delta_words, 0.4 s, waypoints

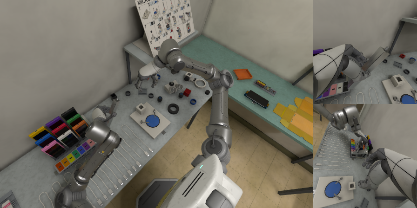R -6 643 530, 0 100 0, -96 0 -27, 50, tips 13 17 134, 26 84 135, 7 84 135, -11 43 71. L -197 762 435, 37 81 46, 76 2 -65, 19, tips 16 -34 134, 26 -69 135, 8 -69 135, -11 -47 60. Base. Camera 995, 6 83 55, 100 -7 0

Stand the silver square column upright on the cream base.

R right 75 down 1 away 78 tipaway 0 open 1t500500500i500500500m500500500r500500500 L right 114 up 3 away 104 tipaway 19 cw 1 tipright 17 close 14t506462482i497520493m498520490r500501500 B500500500
